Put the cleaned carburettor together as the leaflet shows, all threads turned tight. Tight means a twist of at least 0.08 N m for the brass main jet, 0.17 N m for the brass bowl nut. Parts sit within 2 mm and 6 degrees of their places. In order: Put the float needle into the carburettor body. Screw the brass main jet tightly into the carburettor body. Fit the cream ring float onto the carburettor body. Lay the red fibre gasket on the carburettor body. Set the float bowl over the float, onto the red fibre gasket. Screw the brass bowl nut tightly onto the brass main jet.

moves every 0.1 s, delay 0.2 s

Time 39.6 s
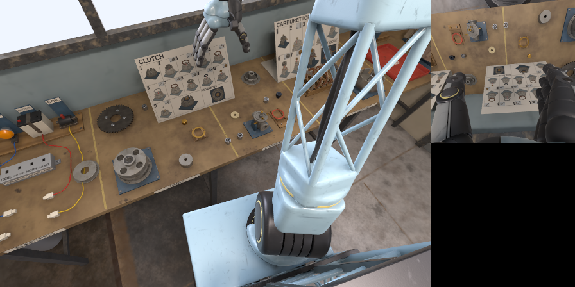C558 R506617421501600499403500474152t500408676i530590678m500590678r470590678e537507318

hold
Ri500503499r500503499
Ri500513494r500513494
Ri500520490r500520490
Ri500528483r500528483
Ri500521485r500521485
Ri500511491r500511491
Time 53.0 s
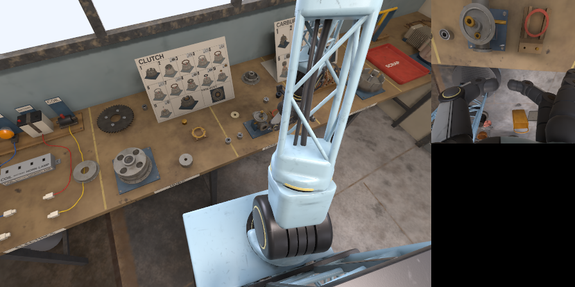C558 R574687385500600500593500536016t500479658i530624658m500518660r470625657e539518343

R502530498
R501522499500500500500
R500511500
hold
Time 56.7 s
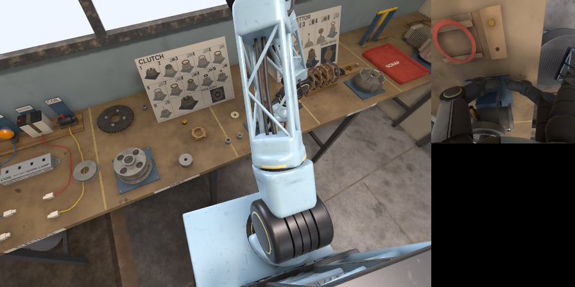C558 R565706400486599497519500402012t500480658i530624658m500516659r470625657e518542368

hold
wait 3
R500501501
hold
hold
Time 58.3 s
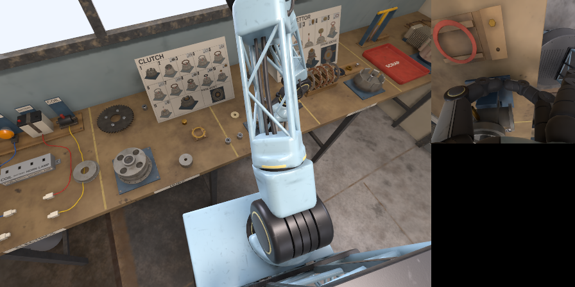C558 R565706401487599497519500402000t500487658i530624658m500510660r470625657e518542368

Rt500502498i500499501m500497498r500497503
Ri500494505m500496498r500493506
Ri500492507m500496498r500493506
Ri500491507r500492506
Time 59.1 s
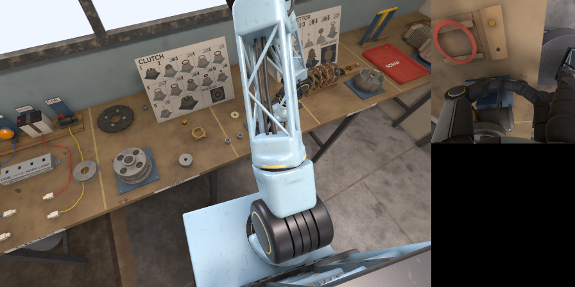C558 R565706401486599497519500402000t500488658i530613667m500508659r470612667e518542368

R504495502t500503499i500495503r500495503
R507496503i500496503r500495503
R510497504i500495502
R512499505i500497501
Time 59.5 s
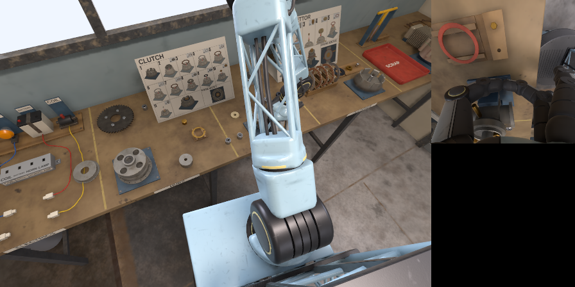C558 R566704401486599497519500402000t500488657i530607671m500508659r470605671e518541368

R512500505i500499500r500498501
R508500503i500497501r500498501
Rt500501500i500497501m500498500
Ri500502499r500502498
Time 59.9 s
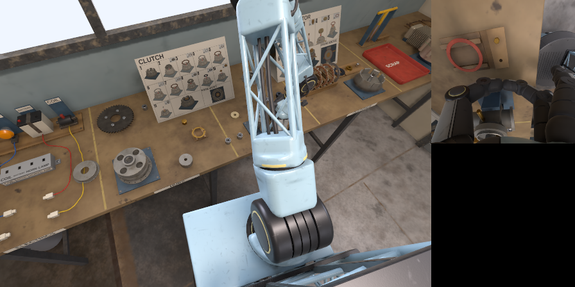C558 R570704403486599497519500402000t500488657i530604672m500508659r470603673e520542369

R500500501t500501499i500506497m500498499r500505497
Rt500502499i500507496r500506496
Rt500501499i500506497m500499499r500506496
Rt500497500i500510494m500503500r500510493
Rt500493500i500514490m500508500r500513491
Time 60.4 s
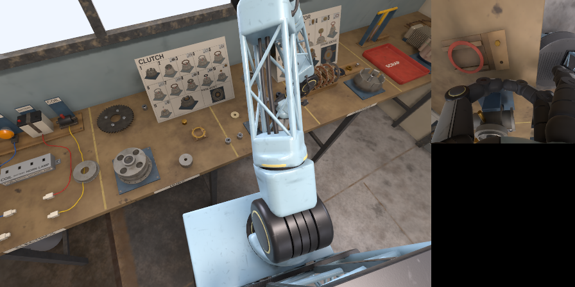C558 R571704403486599497519500402000t500488658i530606670m500508660r470606671e520542369

Ri500512490m500508500r500512492
Ri500509492r500509493
Rr500505495
hold
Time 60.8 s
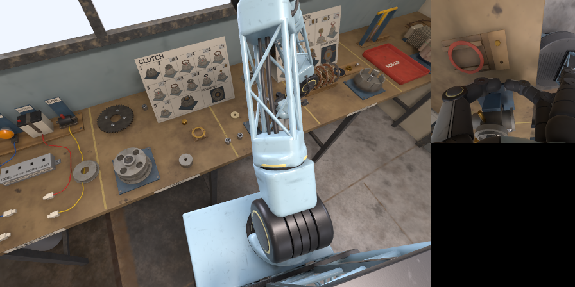C558 R571703403486599497519500402009t500483658i530621660m500515660r470621660e520542369

Rr500505496
Rr500505496
hold
hold
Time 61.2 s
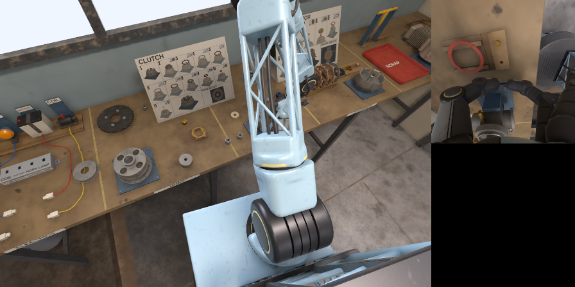C558 R571703403486599497519500402012t500481658i530624657m500517660r470621660e520542369

R495501497500499498500
R490502495501499496500
R487502494
R489502494
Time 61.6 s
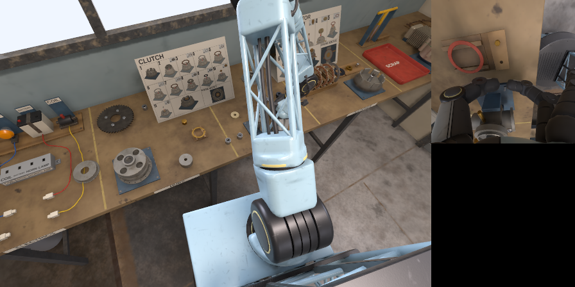C558 R570704403487599497520500402012t500481658i530624657m500517660r470625657e519542369

R493502496
R495502497
R497502499
R499503500
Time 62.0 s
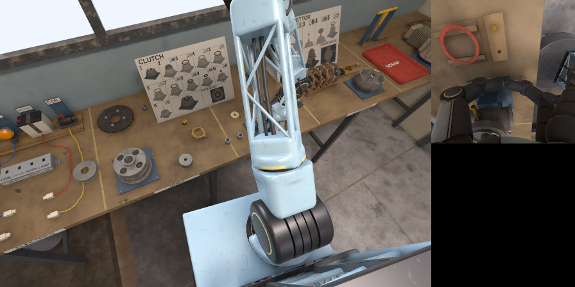C558 R565705401490599498520500402012t500481658i530624657m500517660r470625657e516541367

R500503500
R501503500
Rm500500501
R500501500
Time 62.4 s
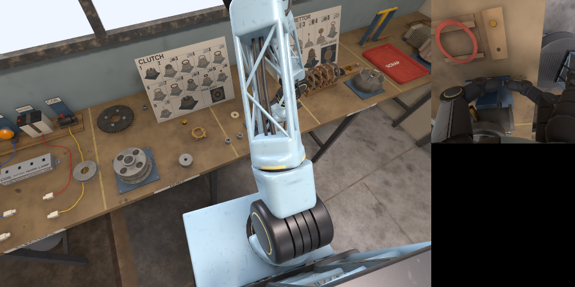C558 R565706401490599498520500402012t500481658i530624657m500517659r470625657e516541368

Rm500501502
hold
Rt500502500m500500502
Rt500505500m500496501
hold
Rt500504500m500496501
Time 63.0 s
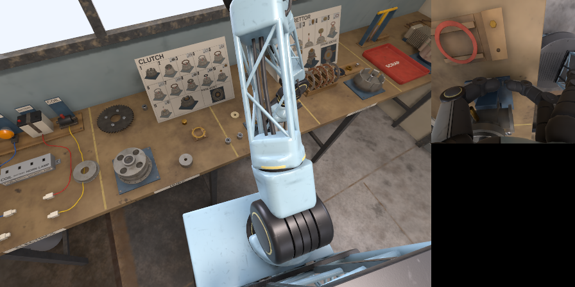C558 R565706401490599498520500402010t500482658i530624657m500516659r470625657e516541368

Rt500504500m500496501
Rt500504500m500496501
Rt500504500m500496501
Rt500499500m500500501
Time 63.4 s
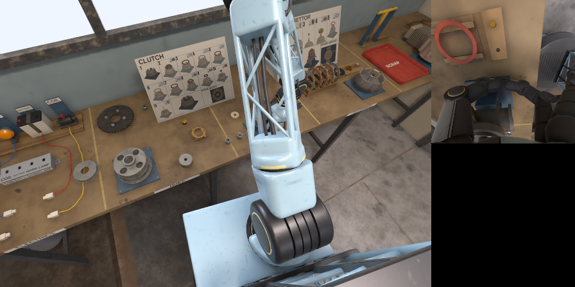C558 R565706401490599498520500402000t500488658i530624657m500510659r470625657e516541368

Rt500501499i500497503m500498499r500498502
Rt500503498i500493506m500496498r500494505
Ri500493506r500492507
Ri500492506r500492506
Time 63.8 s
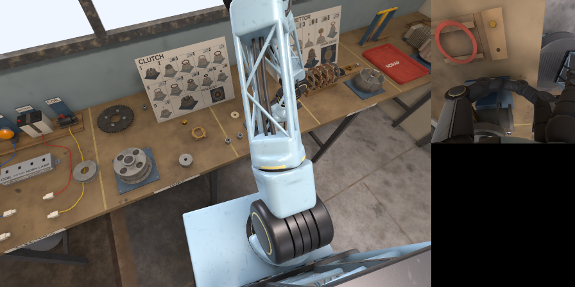C558 R565706401490599498520500402000t500488658i530623658m500509659r470624658e516541368

Ri500492506r500492506
Ri500492506r500493505
Ri500492505r500492505
Ri500492505r500493504
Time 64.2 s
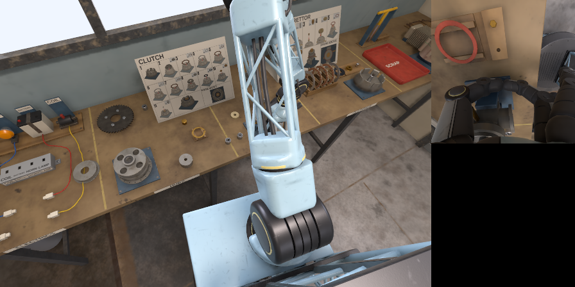C558 R565706401490599498520500402000t500488658i530612667m500509659r470613667e516541368

R500501501i500493504r500494504
R499501503i500493504r500494503
R499501505r500495503
R499501505
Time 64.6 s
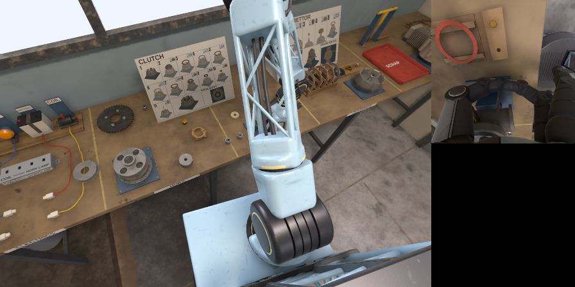C558 R565706401490599498520500402000t500488658i530604672m500509659r470606671e516541368

R499501505r500497501
R498501506
R498501505
R499501504
